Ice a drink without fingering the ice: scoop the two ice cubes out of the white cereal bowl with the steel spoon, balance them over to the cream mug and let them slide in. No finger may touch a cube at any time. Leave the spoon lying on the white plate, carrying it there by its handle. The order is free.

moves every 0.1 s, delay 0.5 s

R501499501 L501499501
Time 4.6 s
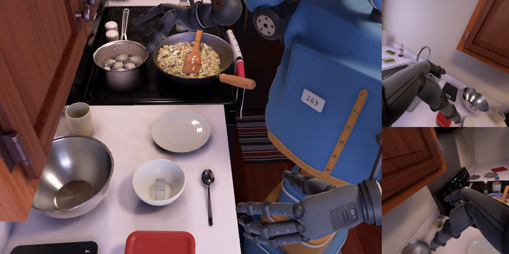C544 R468620454422557475469500595096t517487622i529606624m506607625r482607621e507564509 L529622336436549559571509570096t517513622i529394624m506393625r482393621e623665331

hold
Rr501490501
Rr504458495
R502498500r505437468
Rr503451449
Rr501479456
Rr500497478
Rr500500492
Rr500500497
R501499501
R501501502499501499500
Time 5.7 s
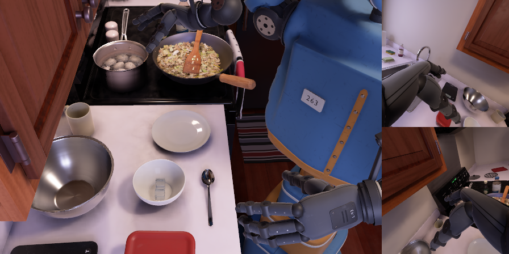C544 R468620454422557475469500595096t517487622i529606624m506607625r487541580e507564509 L529622336436549559571509570096t517513622i529394624m506393625r482393621e623665331

R502504503497501497500
R502508504494502495500e500503505
R502512505492504493500e500503506
R503515505490505491500e499506509
R505518505488505489500e499509512
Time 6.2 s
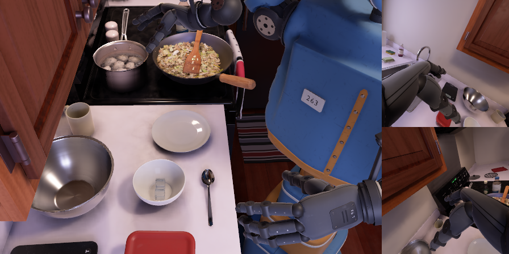C544 R468620454422557475470500595096t517487622i529606624m506607625r487540567e507564509 L529622336436549559571509570096t517513622i529394624m506393625r482393621e623665331

R506521505485507488500e498510514
R508524503483508486500e498512515
R511526500481509483500e497514516
R515526497478511481500e497517518
R518526493476513480500e497519518
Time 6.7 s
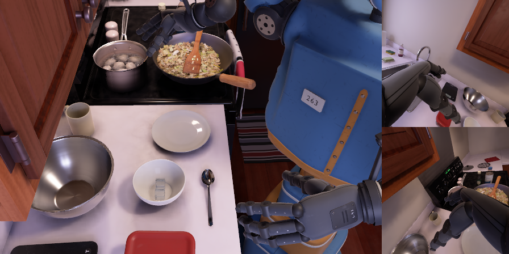C544 R469627455428563471477517596096t517487622i529606623m506607625r487540567e507567513 L529622336436549559571509570096t517513622i529394624m506393625r482393621e623665331

R521525488474514478500e497522518
R524522482473515475500e495525518
R526517476471517473500e494528517 L502498500
R527511471470519472500e494530516
R527504467470521470500e493532515
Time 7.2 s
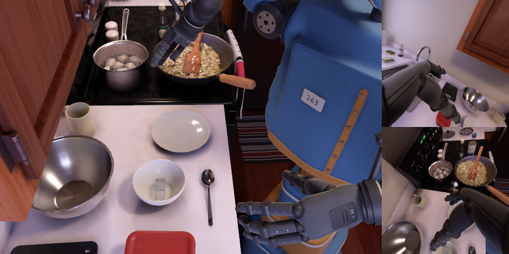C544 R476644454444570456509558581096t517487622i529606623m506607625r487540567e505576525 L529622336436549559571509570096t517513622i529394624m506393625r482393621e623665331

R526497463469522467500e492535512
R524489460469522464500e491538510
R520482459471522461500
R515476459473523459500
R509471460474523457500e487542496
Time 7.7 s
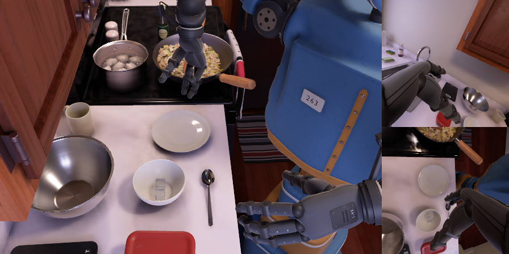C544 R489652441458566437559572536096t517487622i529606623m506607625r487540567e503588533 L529622336436549559571509570096t517513622i529394624m506393625r482393621e623665331

R503469462476522454500e486543493
R497469464479521452500
R492473466483520451500
R489478466486518450500e483535477
R487486466489516450500
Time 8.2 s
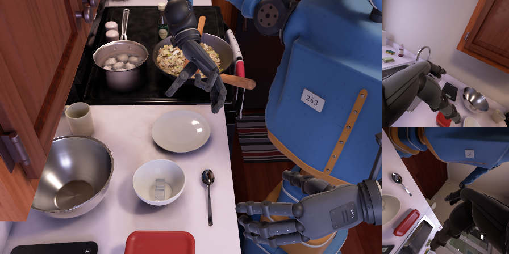C544 R499643418469552421595514472096t517487622i529606623m506607625r487540567e498607537 L529622336436549559571509570096t517513622i529394624m506393625r482393621e623665331

R486493464493516448500
R489504465498514449500
R494513466502513453500e486521463
R499522466506512455500e487516460
R506529467509511458500e487510459
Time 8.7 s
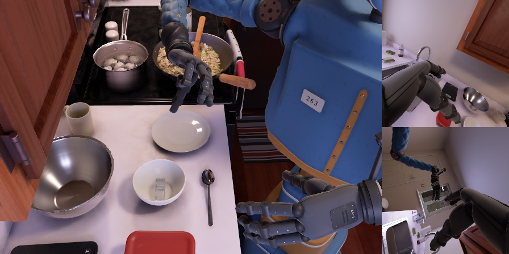C544 R494629397485548413540423451096t517487622i529606623m506607625r487540567e489631526 L529622336436549559571509570096t517513622i529394624m506393625r482393621e623666331

R513536469513511461500e488507457
R519539473517511465500e490503456
R524542479520510470500e492499456
R526544486522510475500e494495457
R527544493524511480500e496492457
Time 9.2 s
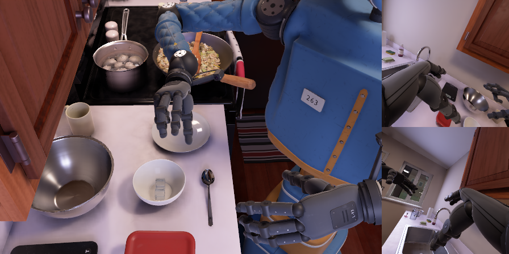C544 R492637380509555417461425447096t517487622i529606623m506607625r487540567e483640511 L529622336436549559571509570096t517513622i529394624m506393625r482393621e623665331

R527542500525511485500e497488459
R524539507525511490500e499486461
R520535513525511494500e501485464
R516531518524511497500e503484466
R512526522523511500500e505483467
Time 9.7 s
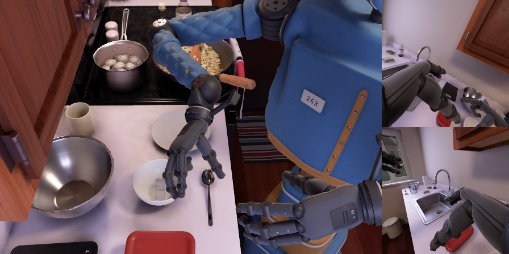C544 R503661369531570435420482443096t517487622i529606623m506607625r487540567e478641488 L529622336436549559571509570096t517513622i529394624m506393625r482393621e623666331

R508521524522510504500e505483470
R504516525521510506500e506483472
R501511525519509507500e506484476
R498506524516508508500e507485479
R496503522514508509500e507487481
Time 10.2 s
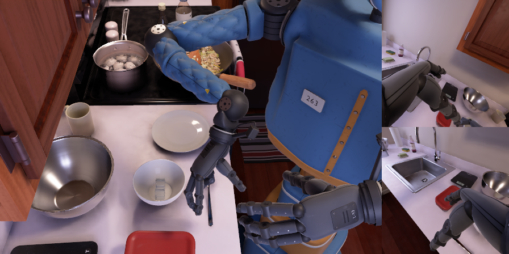C544 R514682376531588465409517463096t517487622i529606623m506607625r487540567e478633468 L529622336436549559571509570096t517513622i529394624m506393625r482393621e623665331

R495500520513507509500e506488484
R496499518511505508500e506489486
R496497515509504507500e506490488
R496497512507504506500e504493492
R497496509505503505500e503495494
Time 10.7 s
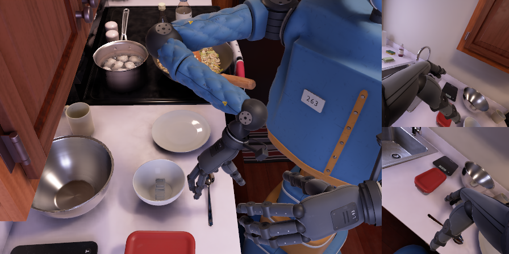C544 R514690390516599493402515487096t517487622i529606623m506607625r487540567e480625454 L529622336436549559571509570096t517513622i529394624m506393625r482393621e623665331

R499498507504502503500e503497494
R500499504502501502500
R500498501
hold
hold
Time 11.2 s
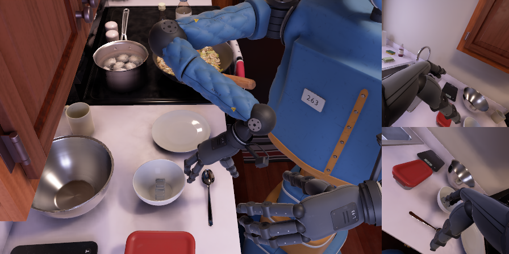C544 R511689399501599510400502498096t517487622i529606623m506607625r487540567e484618447 L529622336436549559571509570096t517513622i529394624m506393625r482393621e623665331

hold
hold
hold
R501498501
hold
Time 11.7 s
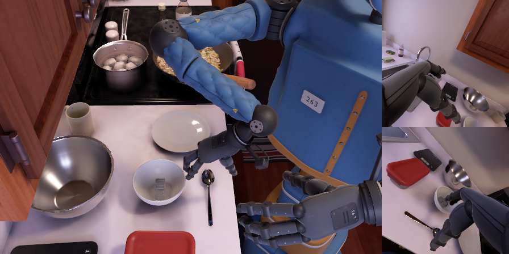C544 R510689400500599512400500499096t517487622i529606623m506607625r487540567e484618446 L529622336436549559571509570096t517513622i529394624m506393625r482393621e623666331

R501498502
hold
hold
R501500501t500502501i500499501m500498500
R501501501t500507502i499493501m500493500e502493497
R501503501t500511502i499488501m500488500e503491496
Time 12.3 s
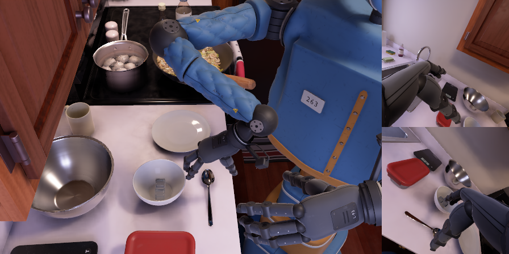C544 R511689400500599512400500499096t517487622i529606623m506607625r487540567e484618446 L529622336436549559571509570096t517513622i529394624m506393625r482393621e623666331

R500504501t500510501i499486500m500488500e503495496
R500507501t500512500i499488500m500488500
R500508501t500510500i499488500m500488500
R501509501t500510500i499487500m500488500
R501510501t500511500i499488500m500488500
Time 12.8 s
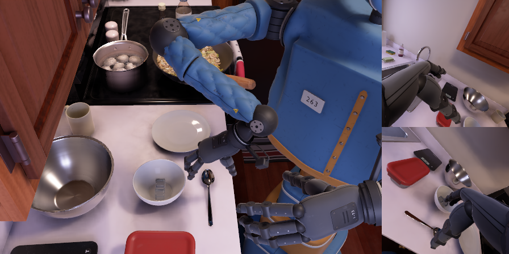C544 R511690400500599512400500499093t517492623i528600625m506602625r487540567e484617446 L529622336436549559571509570096t517513622i529394624m506393625r482393621e623666331

R500510501t500510500i499488500m500488500
R500511501t500509500i499488500m500488500
R500511501t500509500i500495500m500488500
R500511502t500510500i500495500m500495500
R501511502t500504500i500499500
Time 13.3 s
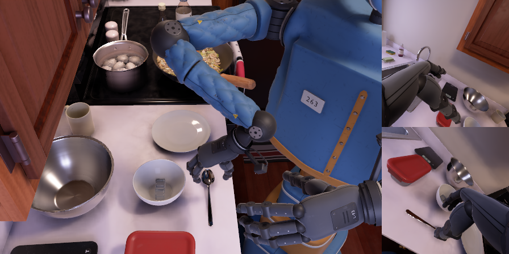C544 R511695400500599512400500499055t517509624i526579625m506582625r487540567e485617445 L529622336436549559571509570096t517513622i529394624m506393625r482393621e623666331

R501510501t500508498i499493499m500495498r500500499
R500510501t500503500i500498500m500497500r500501500
R500511501t500505499i500498500m500498500r500501500
R501511501t501516496i499493498m500494498r500500498e502504497
R501510501t500501500i500500499m500499500r500499500
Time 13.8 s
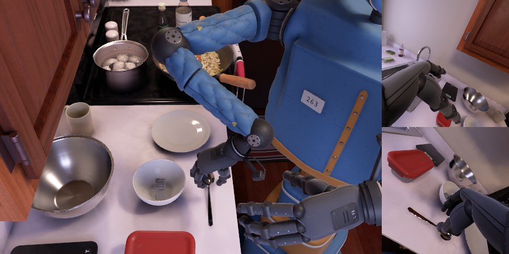C544 R510701400500599512400500499026t517524624i525566625m506567625r487540567e485621444 L529622336436549559571509570096t517513622i529394624m506393625r482393621e623666331

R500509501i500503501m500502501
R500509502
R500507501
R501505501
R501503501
